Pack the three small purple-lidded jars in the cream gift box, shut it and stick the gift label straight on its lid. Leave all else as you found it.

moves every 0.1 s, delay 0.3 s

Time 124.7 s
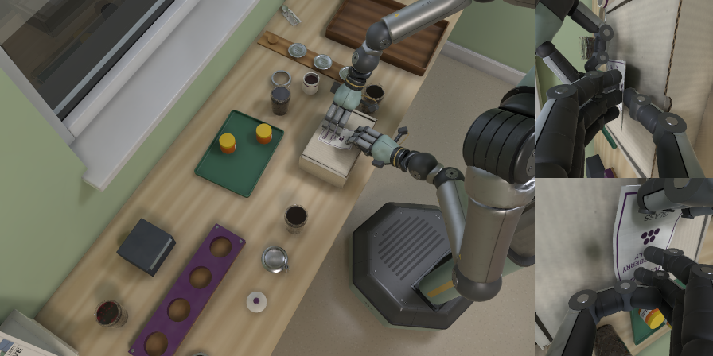C565 R551798437471586458460449424000t500521610i523529646m500519645r477523647e635697480 L566792421435546560540588476000t500507648i523489646m500493646r477489647e615740305

L501496500t500501500m500499500
L501495499i500499500r500499500
L502496499t500501500i500498500r500498500
L502497499t500500499m500499500
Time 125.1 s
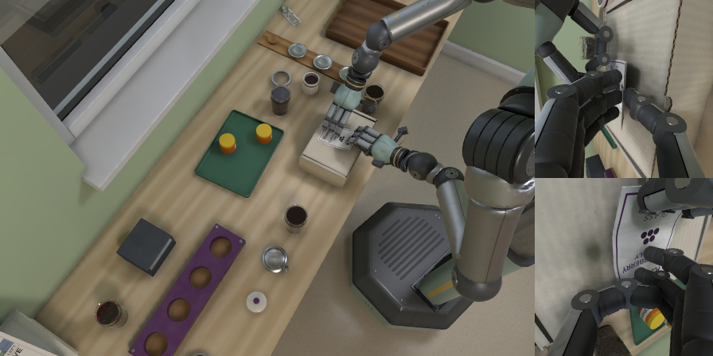C565 R551798437471586457460449424000t500522610i523529646m500519645r477523647e635697480 L566792421435546560540588476000t500507648i523489646m500492646r477489647e615740305

Lt500502499i500496500m500496500r500496500
Lt500505497i500493500m500493500r500493500
Lt500510496i500492500m500490501r500492500
Lt500508495m500493501r500495500
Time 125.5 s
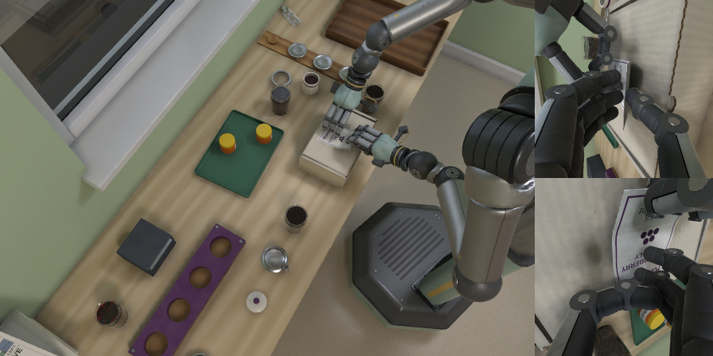C565 R551798437471586457460449424000t500522609i523529646m500519645r477523647e635697480 L566791421434546560540588476001t500511649i523487646m500492646r477487647e615740305

Lt500505494i500498500r500498500
L502499498500501499500t500501495i500501500m500500501r500501500
L502499498497501495500t500498496i500502500m500502500r500502500
L502499498494500491500t500496497i500503500r500503500e496501501
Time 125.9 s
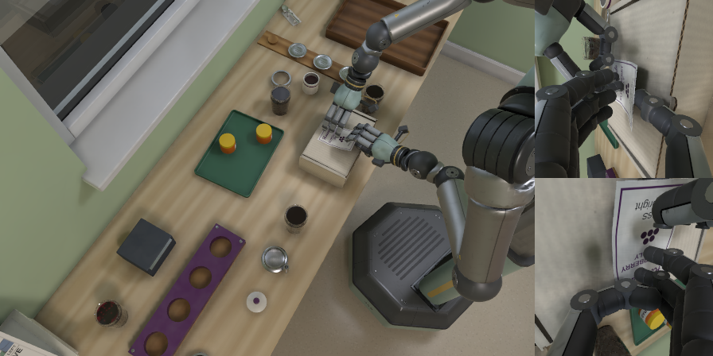C565 R551798437471586457460449424000t500521609i523529646m500519645r477523647e635697480 L565791421434546560540589476020t500521647i523480646m500483646r477480647e615740305

Rt500500499 L501499499493500487500t500495498i500503500r500503500
L500499500492500485500t500495499i500503500
Rt500500501 L500499500491500485500t500495499
L500499500491500485500t500495500
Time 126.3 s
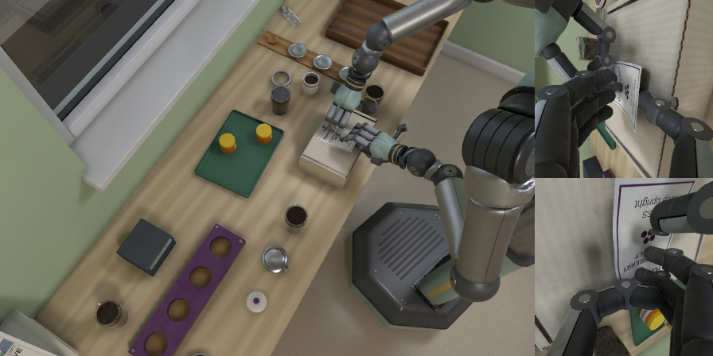C565 R551798437471586457460449424000t500522609i523529646m500519645r477523647e635697480 L565791421438552559546585473021t500523643i523481646m500484647r477482647e614740305

L499499500491500485500
Rt500500502 L500500500491500485500t500497501
Rt500500501m500498500 L501500499492500487500t500498501
Rt500500498 L502499499494500489500t500499502
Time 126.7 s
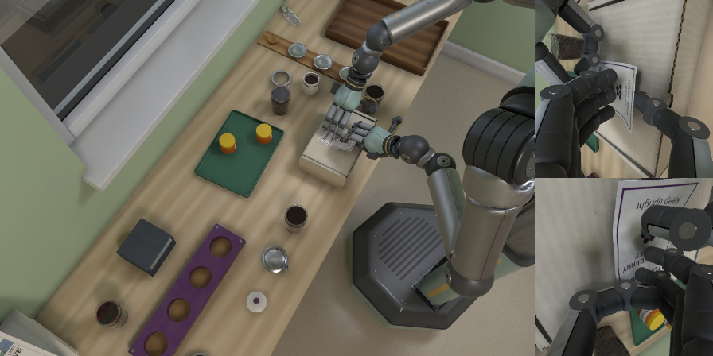C565 R551798437471586457460449424000t500522610i523529646m500520645r477523647e635697480 L565791421451571551563569464016t500518642i523484646m500484647r477484647e612742308

L503499498495500491500t500500501
L505499497496500494500t500501501
L506499496497500496500t500502501
L504499497498500497500
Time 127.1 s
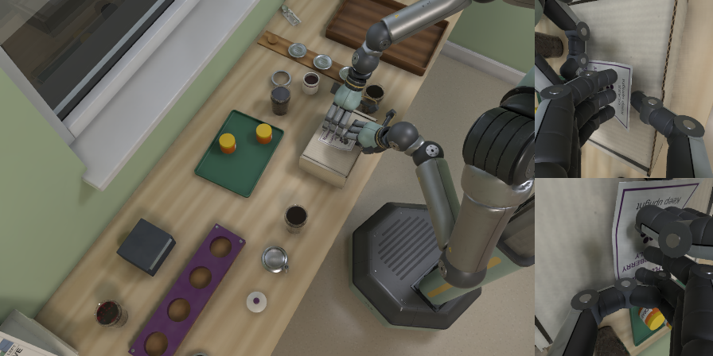C565 R551798437471586457460449424000t500522610i523529646m500520644r477523647e635697480 L565792421467584542575551457013t500515644i523484646m500484647r477484647e610744313

L502500498499500498500t500502500
hold
hold
hold
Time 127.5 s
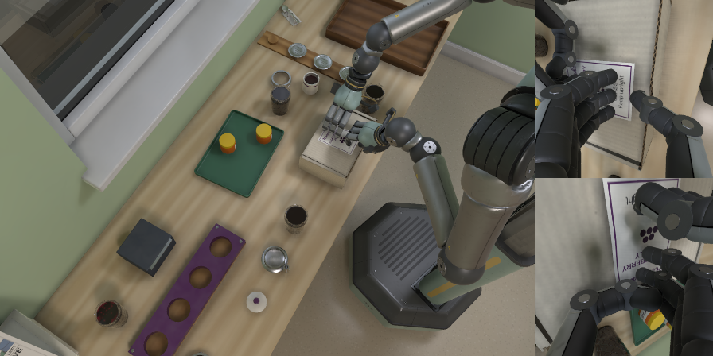C565 R551798437471586458460449424000t500522608i523527646m500520644r477524647e635697480 L568792420474588538578543455014t500516645i523484646m500484647r477484647e610745314

L506496496t500502500i500498500m500498500r500499500
R501503500501500500500 L512493491t500506500i500495500m500495500r500495500
R501497500503500502500 L516491484501500501500t500509500i500491500m500491500r500492500
R500491497504501504500 L518490478502500502500t500511500i500489500m500489500r500489500
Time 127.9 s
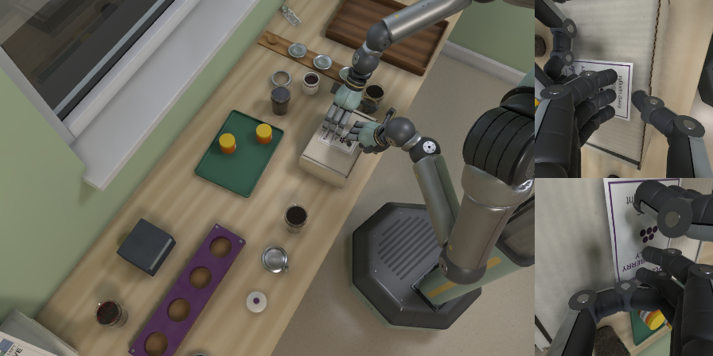C565 R551798437471586458460449424000t500521608i523527646m500520644r477524647e635697480 L568792420474589538579542455016t500517645i523484646m500484647r477484647e611745315

R494491485 L517489471504501505500t500512500i500488500m500488500r500488500e492483467
R491496474 L515489463505501509500t500510500i500491500m500491500r500490500e495474455
R493506479t500500501 L510489455507501512500r500494500e493462445
R498512492 L507489451509502513500
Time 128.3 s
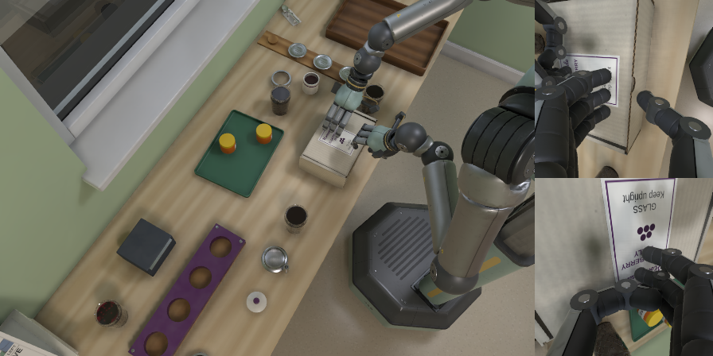C565 R551797437468586460461450422000t500521608i523527646m500519645r477523647e637696482 L574788414473588540578544456031t500525645i523476646m500476647r477477647e605742307

R501509500t500500502 L505489450510502513500
R502506502t500500502 L502489452509502513500
Rt500500502 L498489454508502512500e467453470
R502505500501500500500t500500502 L495489456508502511500e456463484
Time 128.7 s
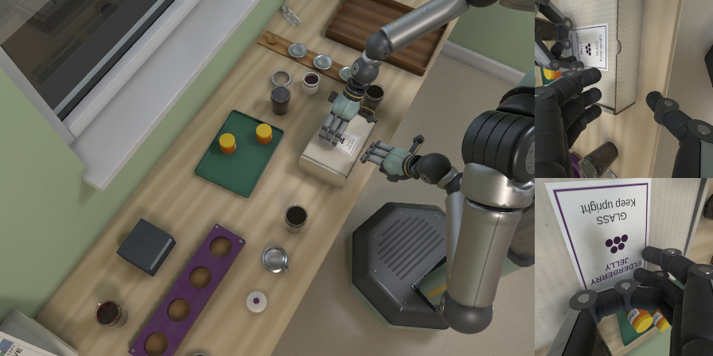C565 R548798429468586461462450422000t500522609i523527646m500517644r477523647e633698477 L578783395461578549568560459049t500534645i523468646m500468647r477467647e601726284

L492490462506501509500e459473493
R501504500t500500499 L493492470504500507500e475480495
R502498500 L496495484502500504500
R504492499t500500498m500499501 L500498495
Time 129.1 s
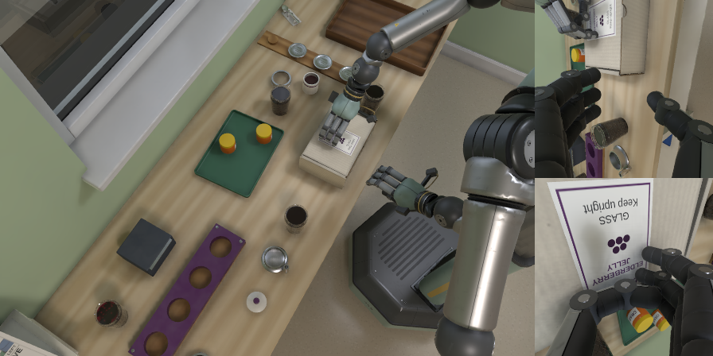C565 R548798429467586460462449422000t500521611i523527646m500520644r477523647e634699478 L578778375450563559555576466050t500535645i523467646m500467647r477467647e586706270

R513491493
R524493487
R530498484
R528502485t500500501e513503509
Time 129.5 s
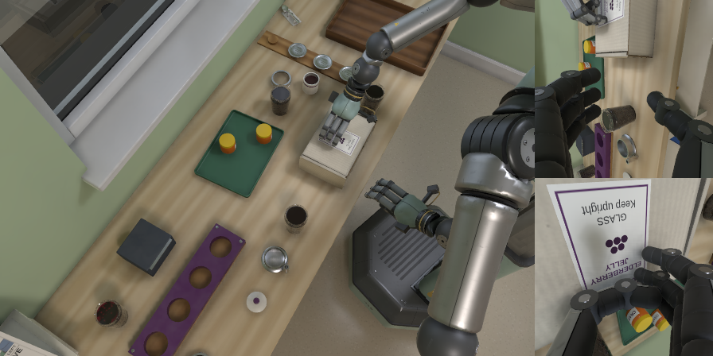C565 R548797429467586461462450422000t500522610i523527646m500518645r477523647e634698479 L576776367447558562550580468050t500535645i523467646m500467647r477467647e579700269

R518509490
R507514496
R501511499t500500499
Rt500500498
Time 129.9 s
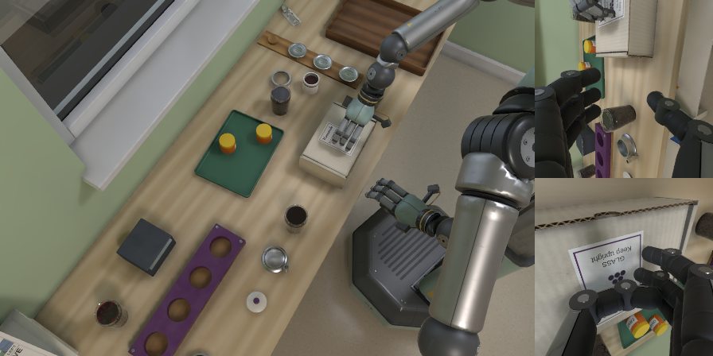C565 R559796423467586461462450422000t500522610i523527646m500518644r477523647e641699484 L576776367446558562550580468050t500535645i523467646m500467647r477467647e579700269

Rm500499501
Rm500499501
hold
R501504500t500500501
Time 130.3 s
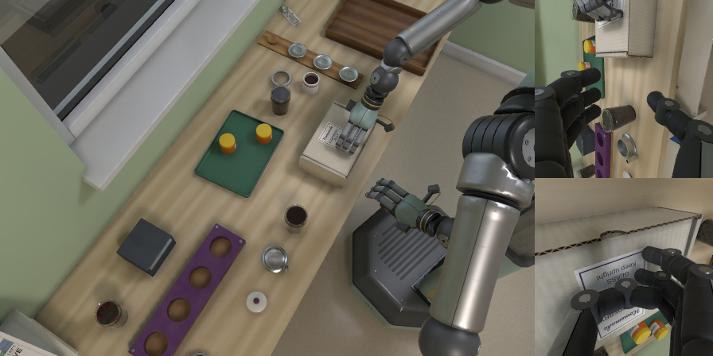C565 R560799422467586460462449422000t500522610i523527646m500519643r477523647e641700483 L576776367446558562550580468050t500535645i523467646m500467647r477467647e579700269

R501497500i500499500
R503490502t500500502m500499501
R513490507t500500502
R524496513t500500502
R520507511t500500501
